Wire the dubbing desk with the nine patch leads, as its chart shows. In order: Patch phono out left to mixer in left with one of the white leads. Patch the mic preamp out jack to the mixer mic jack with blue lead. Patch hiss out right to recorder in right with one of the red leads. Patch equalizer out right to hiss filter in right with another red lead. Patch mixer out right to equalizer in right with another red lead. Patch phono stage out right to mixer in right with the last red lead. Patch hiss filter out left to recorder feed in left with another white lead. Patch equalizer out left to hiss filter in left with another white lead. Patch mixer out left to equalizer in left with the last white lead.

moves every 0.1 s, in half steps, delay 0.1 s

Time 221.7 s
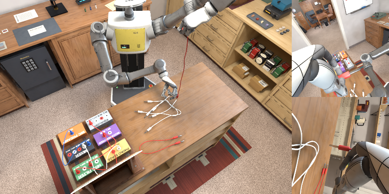C557 R545784438480556420597499475011t516531622i518570624m507547580r489543571e449771464 L551658447486596525588500548000t518461622i519439623m507451567r489454560e574664509

R522482569501472502500 Lt496481491
R528482553501466502500e487480489 Lt496481491
R536486534500462500500 Lt495481491
R536492518500462500500 Lt495481491
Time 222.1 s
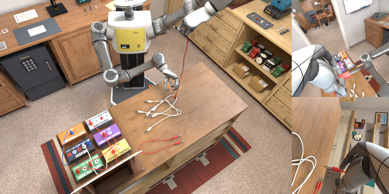C557 R551780450498555417600500498012t516531622i518571624m507547580r489543571e448768463 L551658447486596525588500548000t518461622i519439623m507451567r489454560e574664509

R531498507502464499500 Lt495481491
R524504496502466499500 Lt495481491
R516506490500472500500 Lt495482491
R510506489500482500500 Lt495482491
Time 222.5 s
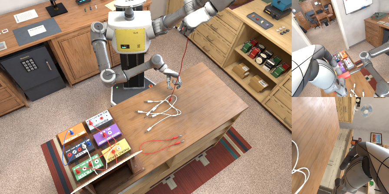C557 R557780451517555419598500521012t516531622i518571624m507547580r489543571e443766461 L551658447486596525588500548000t518461622i519439623m507451567r489454560e574664509

Lt495481491
Lt495481491
Lt495481491
Lt495481491
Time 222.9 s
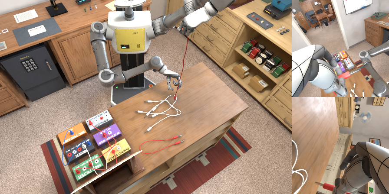C557 R557780450520556419597500524012t516531622i518571624m507547580r489543571e442766461 L551658447486596525588500548000t518461622i519439623m507451567r489454560e574664509

Lt495481491
Lt495481491
Lt495482491
R503506497 Lt495482491
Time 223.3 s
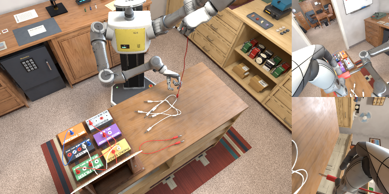C557 R557780450520556419597500524012t516531622i518571624m507547580r489543571e442766461 L551658447486596525588500548000t518461622i519439623m507451567r489454560e574664509

Lt495481491
Lt495481491
Lt495481491
Lt495481491
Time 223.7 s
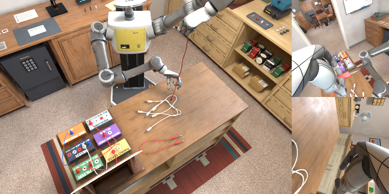C557 R557780450520556419597500524012t516531622i518571624m507547580r489543571e442766461 L551658447486596525588500548000t518461622i519439623m507451567r489454560e574664509

Lt495482491
Lt495482491
Lt495481491
Lt495481491
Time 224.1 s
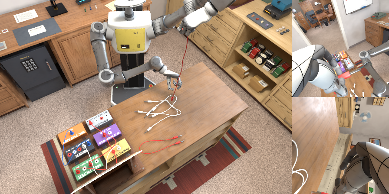C557 R557780450520556419597500524012t516531622i518571624m507547580r489543571e442766461 L551658447486596525588500548000t518461622i519439623m507451567r489454560e574664509

Lt495481491
Lt495481491
Lt495481491
Lt495482491
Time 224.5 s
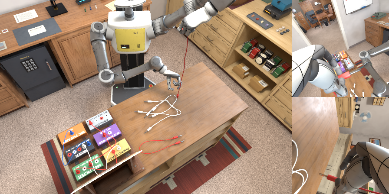C557 R557780450520556419597500524012t516531622i518571624m507547580r489543571e442766461 L551658447486596525588500548000t518461622i519439623m507451567r489454560e574664509

Lt495482491
Lt495481491
Lt495481492
Lt495481492
